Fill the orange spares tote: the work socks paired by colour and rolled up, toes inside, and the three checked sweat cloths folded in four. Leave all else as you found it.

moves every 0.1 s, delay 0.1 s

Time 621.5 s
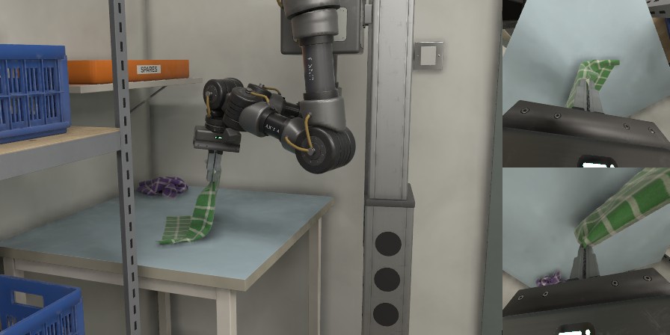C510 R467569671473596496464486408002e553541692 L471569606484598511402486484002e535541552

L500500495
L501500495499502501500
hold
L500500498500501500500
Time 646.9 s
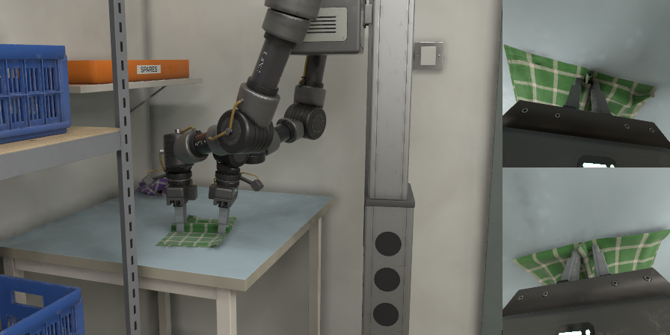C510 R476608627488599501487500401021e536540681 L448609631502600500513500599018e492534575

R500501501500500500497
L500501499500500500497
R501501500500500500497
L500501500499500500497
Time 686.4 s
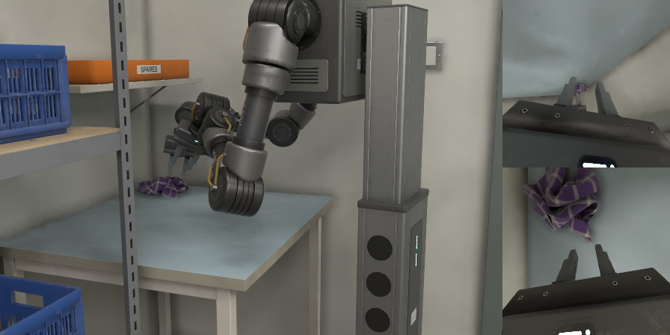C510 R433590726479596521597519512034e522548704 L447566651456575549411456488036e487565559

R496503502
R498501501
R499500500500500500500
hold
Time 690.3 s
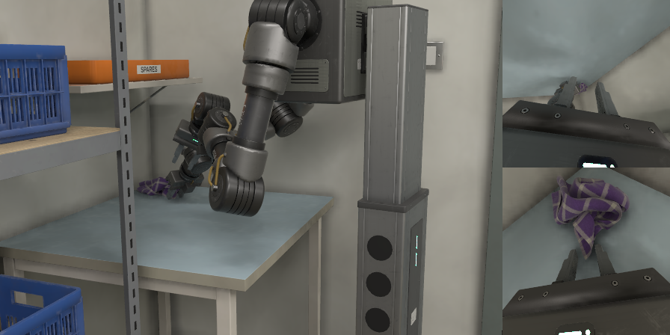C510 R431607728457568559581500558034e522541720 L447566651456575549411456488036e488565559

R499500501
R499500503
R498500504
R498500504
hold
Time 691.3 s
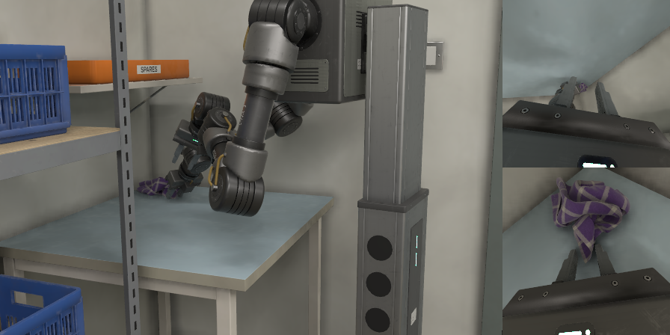C510 R430607730457568560581500558031e522540720 L447566651456575549411456488036e487565559

R500500500500500500497
hold
R500500500500500500497
hold
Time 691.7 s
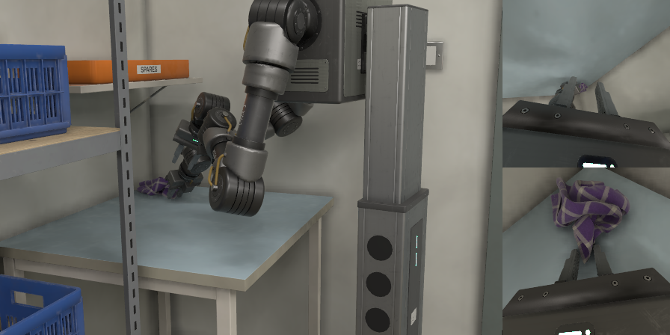C510 R430607730457568560581500558025e522540720 L447566651456575549411456488036e487565559

R500500500500500500497
hold
R500500500500500500497
hold
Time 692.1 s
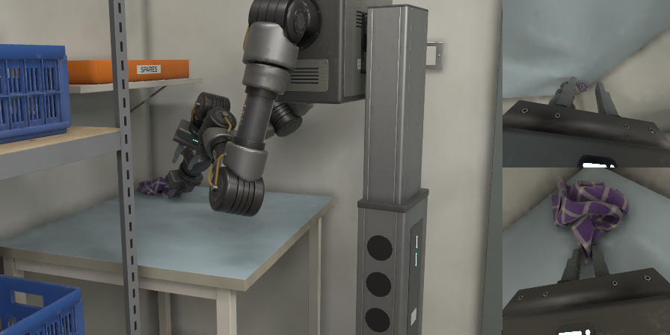C510 R430607730457568560581500558019e522540720 L447566651456575549411456488036e487565559

R500500500500500500497
hold
R500500500500500500497
hold
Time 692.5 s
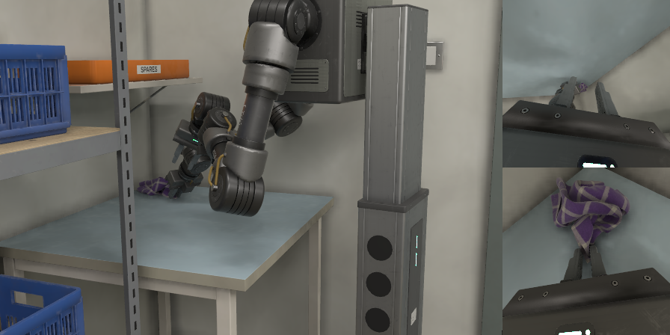C510 R430607730457568560581500558013e522540719 L447566651456575549411456488036e488565559

R500500500500500500497
hold
R500500500500500500497
hold
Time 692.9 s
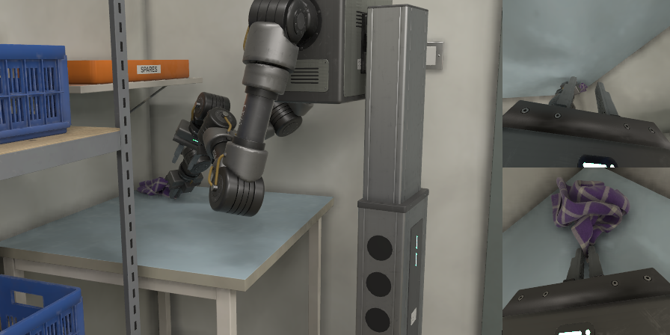C510 R430607730457568560581500558004e522540719 L447566651456575549411456488036e488565559

R500500500500500500497
hold
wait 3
R500499499
R501498499
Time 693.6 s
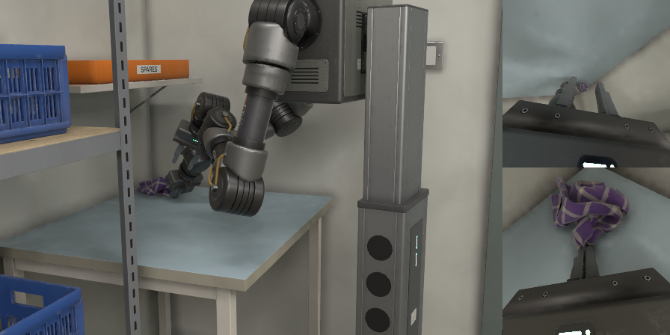C510 R430607730457568560581500558002e522540719 L447566651456575549411456488036e488565559

hold
hold
hold
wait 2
R500495498497503500500
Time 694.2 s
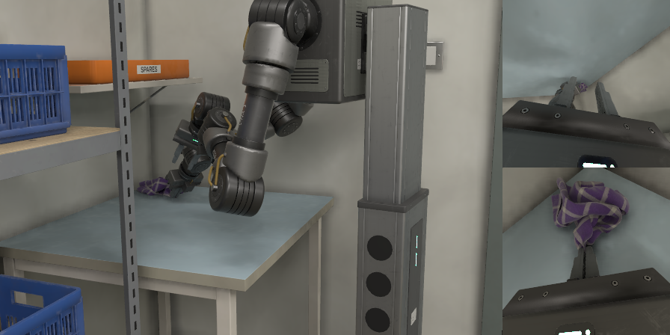C510 R430607729457568560581500558002e522540720 L447566651456575549411456488036e487565559

R501489497494506500500
R502482495490509500500
R504478494488512501500
R505477492487513502500
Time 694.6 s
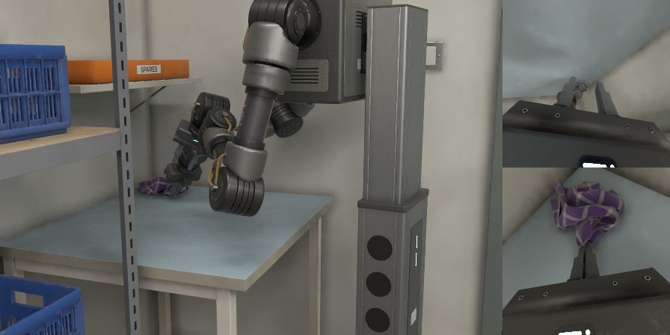C510 R431601728463575555587507549002e523542719 L447566651456575549411456488036e488565559

R505478492486512504500
R506481491486511507500
R508484492486510509500
R509485492487509510500
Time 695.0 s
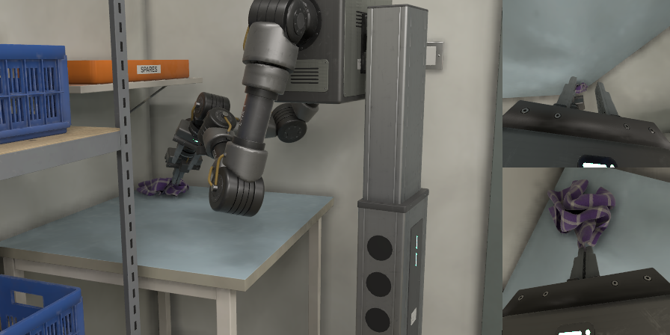C510 R433593724465581546592522532002e528546717 L447566651456575549411456488036e488565559

R508485492487509510500
R508484491486509510500
R508485491486510510500 L500500500
R508484491486510511500
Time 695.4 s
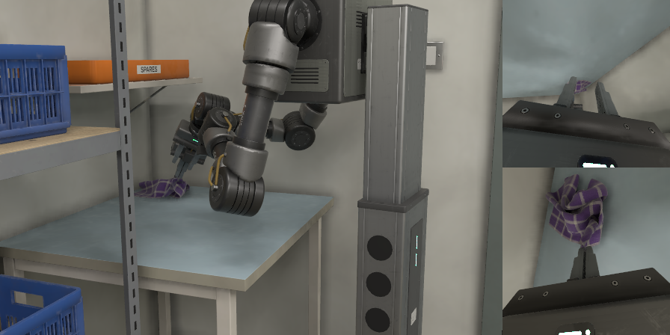C510 R436587721459584536591537518002e534551715 L447566651456575549411456488036e488565559

R507484491487510511500
R508484491487510510500
R508484491487510509500
R509484490487512508500
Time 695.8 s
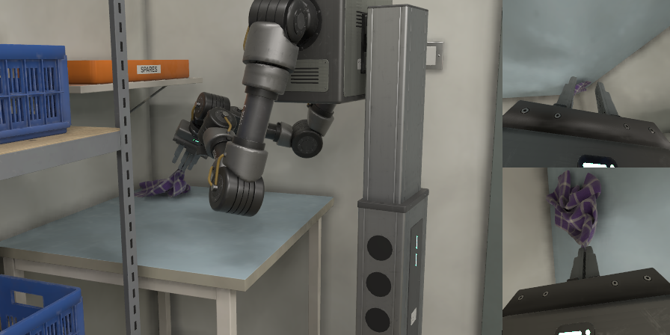C510 R440580718451583526585552495002e541558706 L447566651456575549411456488036e487565559

R510485489487513506500
R511485488487514505500
R511485488488514505500
R510484489488515505500
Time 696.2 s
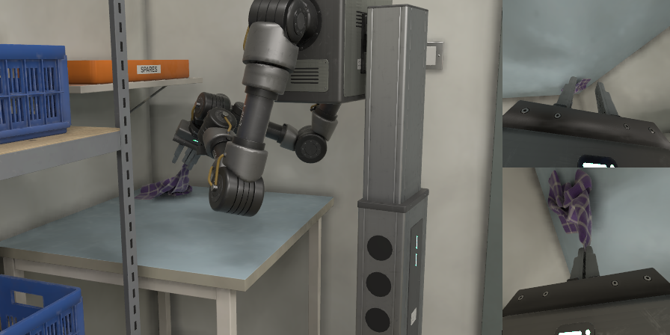C510 R443575714449583521579555473002e543560701 L447566651456575549411456488036e487565559

R511485489487514505500
R511485489487514505500
R511485488487514505500
R510485488488514505500
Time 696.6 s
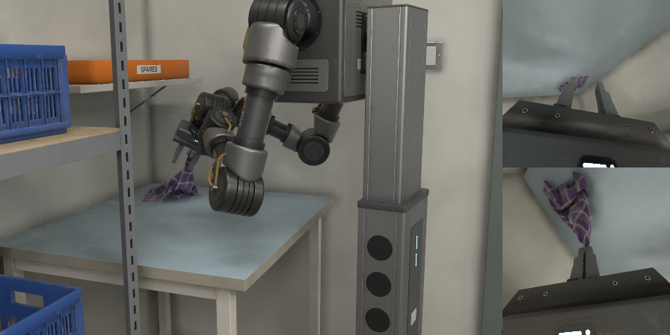C510 R448568709446583516566553447002e545562697 L447566651456575549411456488036e487565559

R509486489488514506500
R509487490488513507500e508503501
R508488490488513509500
R508489490488513509500
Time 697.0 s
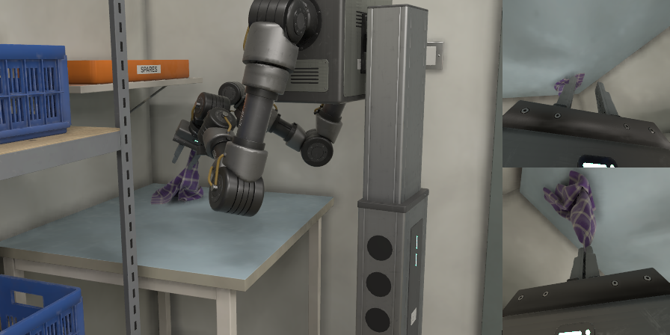C510 R451563705441580513549548428002e548563697 L447566651456575549411456488036e487565559

R508489490488513509500
R508489491489513509500
R508489491489513509500
R507491493491511507500
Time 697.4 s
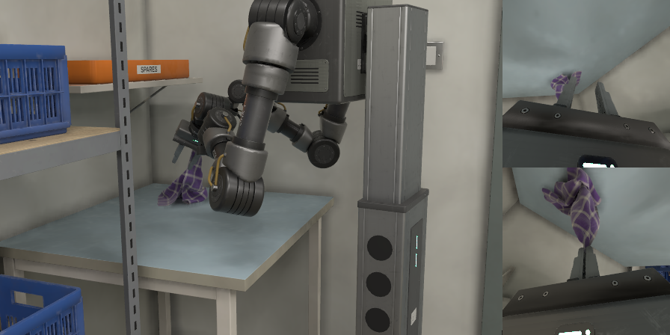C510 R455559701434574513529541414002e552563700 L447566651456575549411456488036e487565559

R505493494492508505500
R503495496495505503500
R501497497497503502500
hold
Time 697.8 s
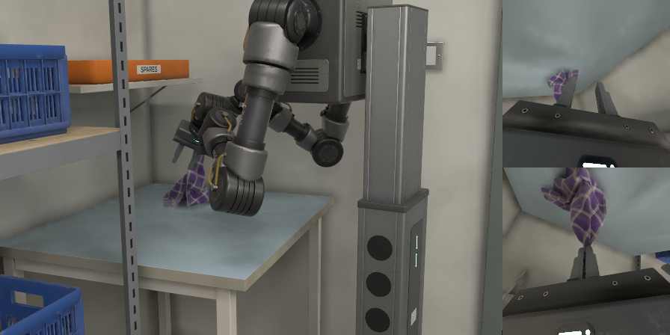C510 R456557699431571513520535408002e554563704 L447566651456575549411456488036e487565559

hold
hold
hold
hold
